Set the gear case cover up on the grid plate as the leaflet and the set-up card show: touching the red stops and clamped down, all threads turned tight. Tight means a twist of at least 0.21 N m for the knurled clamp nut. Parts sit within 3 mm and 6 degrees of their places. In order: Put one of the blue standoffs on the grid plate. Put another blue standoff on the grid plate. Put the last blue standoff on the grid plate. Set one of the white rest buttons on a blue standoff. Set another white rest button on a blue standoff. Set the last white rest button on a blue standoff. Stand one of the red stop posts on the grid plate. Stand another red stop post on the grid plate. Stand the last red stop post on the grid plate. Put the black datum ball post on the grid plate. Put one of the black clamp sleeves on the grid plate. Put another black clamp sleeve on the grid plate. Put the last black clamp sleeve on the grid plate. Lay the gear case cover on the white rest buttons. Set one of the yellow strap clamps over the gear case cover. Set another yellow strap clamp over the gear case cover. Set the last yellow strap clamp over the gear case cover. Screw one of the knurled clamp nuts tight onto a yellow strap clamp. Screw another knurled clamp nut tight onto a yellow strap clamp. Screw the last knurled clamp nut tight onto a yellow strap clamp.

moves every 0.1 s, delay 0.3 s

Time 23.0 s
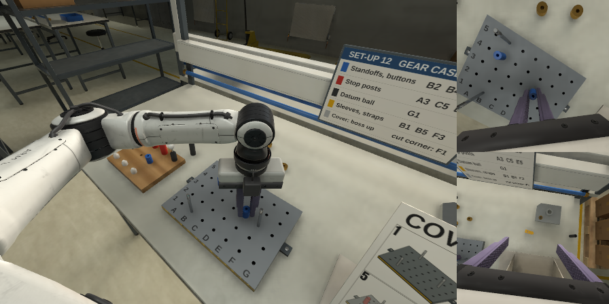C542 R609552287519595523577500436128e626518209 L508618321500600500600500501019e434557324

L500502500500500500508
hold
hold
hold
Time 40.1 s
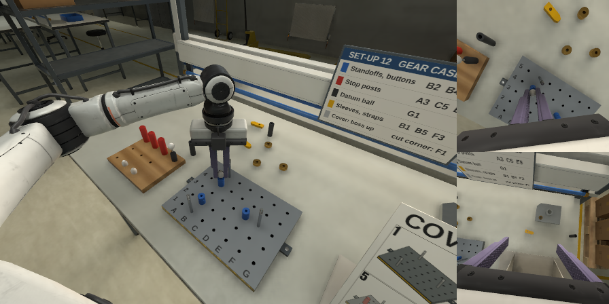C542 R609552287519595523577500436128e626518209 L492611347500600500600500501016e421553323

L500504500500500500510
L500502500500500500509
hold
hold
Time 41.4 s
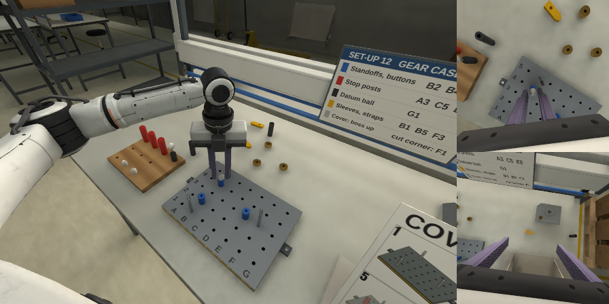C542 R609552287519595523577500436128e626518209 L491609347501600500600499501025e421552323

L446500514
L440504516
L439504516
L439504516500500501500
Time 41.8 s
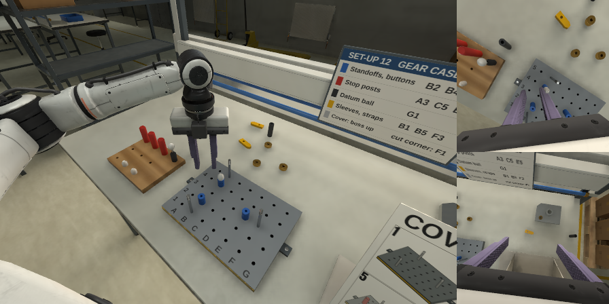C542 R609553287519595523577500436128e626518209 L475605352501600500600499501035e408549319

L439504517e469494479
L439505516e472493479
L439504516e476494480
L439503516e480494482
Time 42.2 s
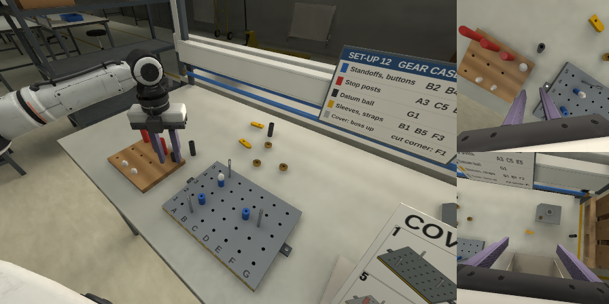C542 R609552287519595523577500436128e626518209 L451606358501600500600499501035e395549312

L441504516e484496484
L449507513
L461510510
L479515506
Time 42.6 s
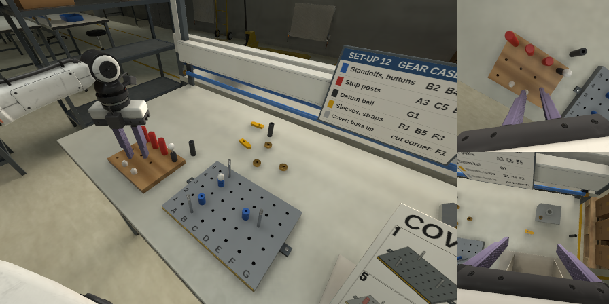C542 R609552287519595523577500436128e626518209 L421608366501600500600499501035e383545302

L492519502
L499513501
hold
hold
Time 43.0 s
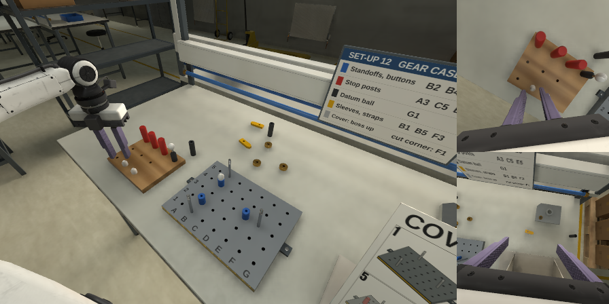C542 R609552287519595523577500436128e626518209 L410614369500600500600500501035e381547300

L500500500
hold
hold
hold
L501507500
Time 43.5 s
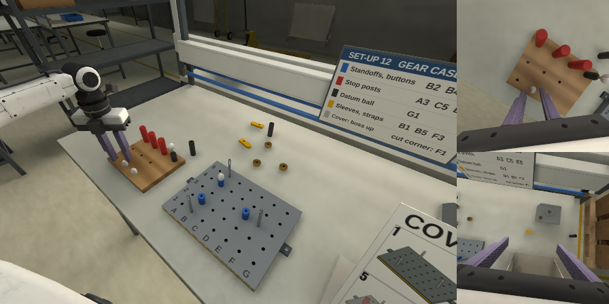C542 R609552287519595523577500436128e626518209 L410616369500600500600500501035e381547300

L502514500
L501515501
L500512501
L500506500
hold
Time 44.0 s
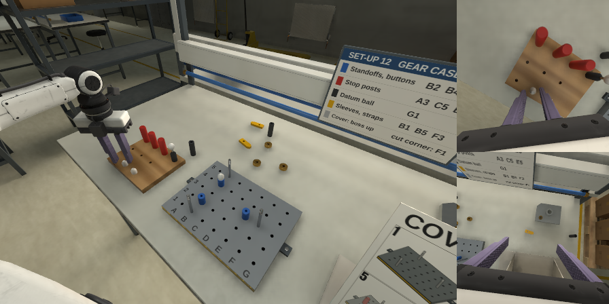C542 R609552287519595523577500436128e626518209 L411619369500600500600500501035e382548300

hold
L500500500500501500465
hold
L500500500500500500500
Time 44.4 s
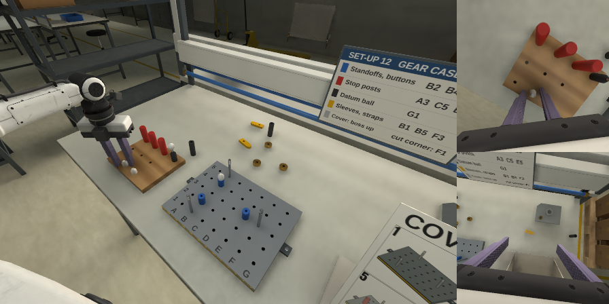C542 R609552287519595523577500436128e626518209 L411622369500600500600500501035e382548300

hold
hold
hold
hold
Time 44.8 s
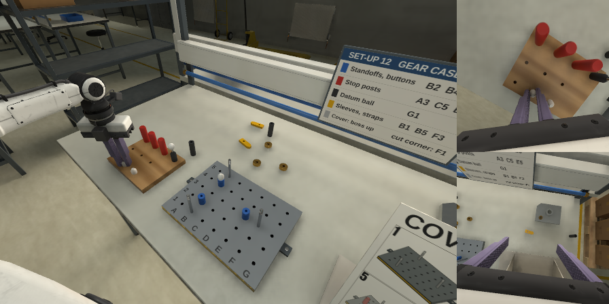C542 R609552287519595523577500436128e626518209 L411622369500600500600500501016e382548300

hold
L500489500
L502477499
L510474495
L521478489
L536485482
L549492476
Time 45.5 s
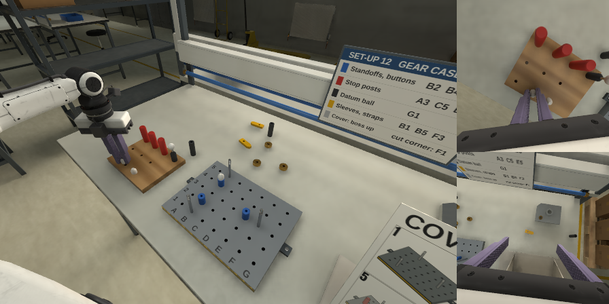C542 R609552287519595523577500436128e626518209 L412615369500600500600500501016e381547300

L555496473e508499509
L556496472
L556495472
L556495472
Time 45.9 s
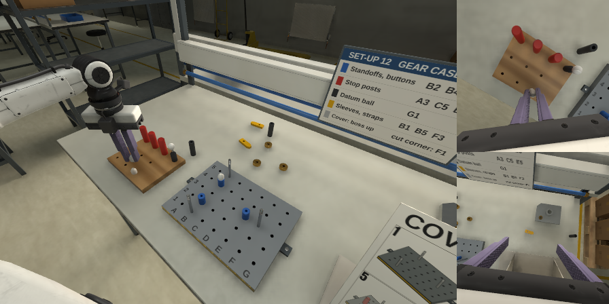C542 R609552287519595523577500436128e626518209 L426610362499600501600501501016e382547301

L556495473
L556495473
L556496472
L556496472e538503522
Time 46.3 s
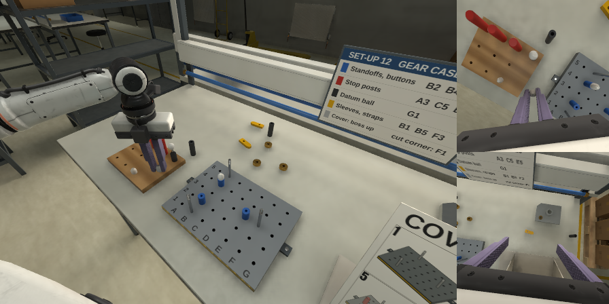C542 R609552287519595523577500436128e626518209 L450608349499600501600501501016e389548307

L556495472e542501521
L556495472e546501519
L555496473
L553496474
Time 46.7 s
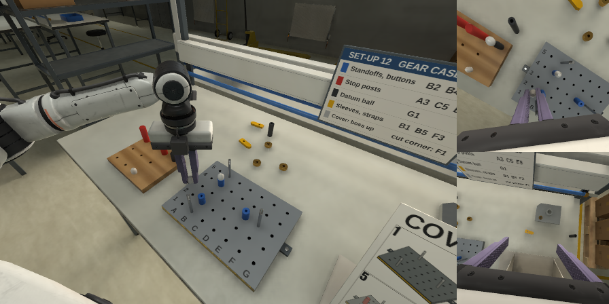C542 R609552287519595523577500436128e626518209 L475606337499600500600501501016e404550317

L545500478
L533505484
L518513491
L506518497
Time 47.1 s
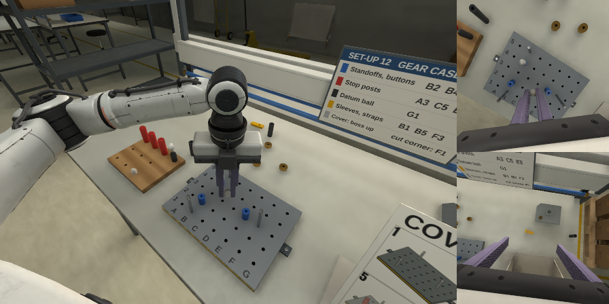C542 R609553287519595523577500436128e626518209 L502604324499600500600501501016e431551325

L501512500
hold
L500500500
hold
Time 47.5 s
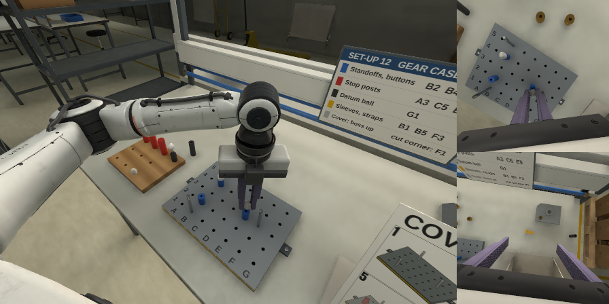C542 R609553287519595523577500436128e626518209 L509610320500600500600500501016e435554325

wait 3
L499501500
L499502501
L499504501
L500505501
L500505500
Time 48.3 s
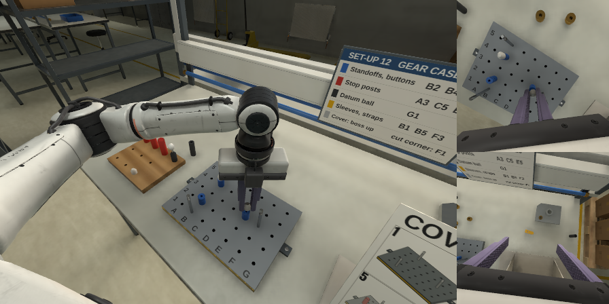C542 R609553287519595523577500436128e626518209 L509610320500600500600500501016e435554325

L500505500
L500505500
L500505500
L500504500500500500510
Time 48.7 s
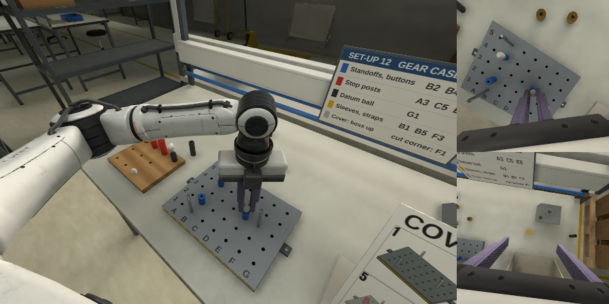C542 R609553287519595523577500436128e626518209 L508612321500600500600500501016e434556324

L500502500500500500509
hold
hold
hold
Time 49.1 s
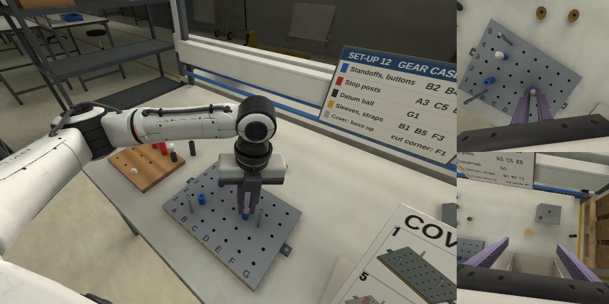C542 R609553287519595523577500436128e626518209 L508614321500600500600500501016e434556324

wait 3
L500489500
L498478500500500500510
L490476504
L479481510e480488500
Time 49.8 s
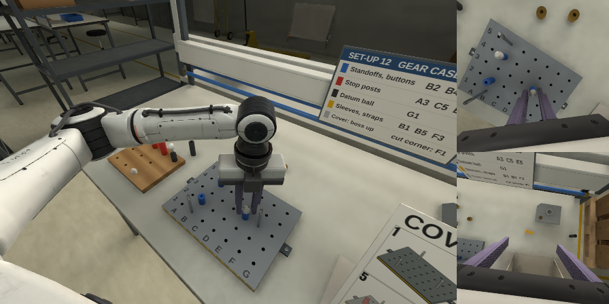C542 R609553287519595523577500436128e626518209 L508614321500600500600500501025e434556324

L464491517e463492496
L451500522e452495491
L444504524
L443503525
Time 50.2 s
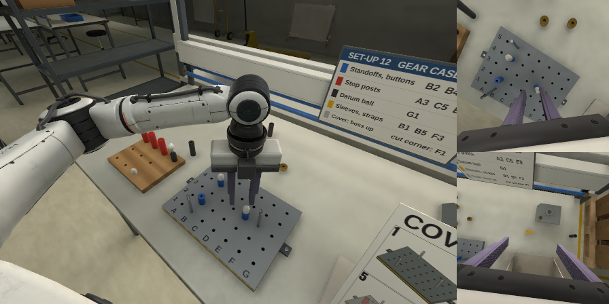C542 R609553287519595523577500436128e626518209 L502605324500600500600500500035e425551324

L443503526
L444504526
L444504526
L443504525
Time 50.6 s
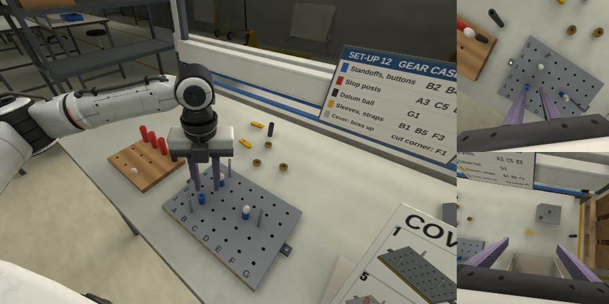C542 R609552287519595523577500436128e626518209 L477605335501600500600499501035e402550316

L443503525
L444503526
L443504526
L445504525
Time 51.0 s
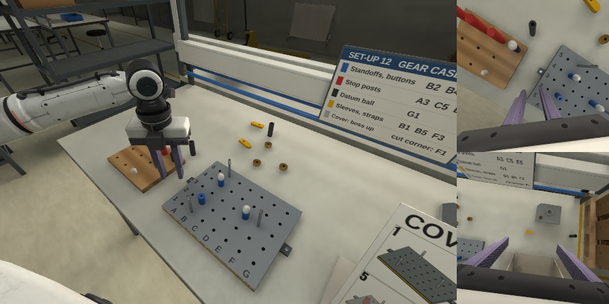C542 R609552287519595523577500436128e626518209 L456607344500600500600500501035e390548308

L454506521e488494487
L465510516
L481515509
L493519503
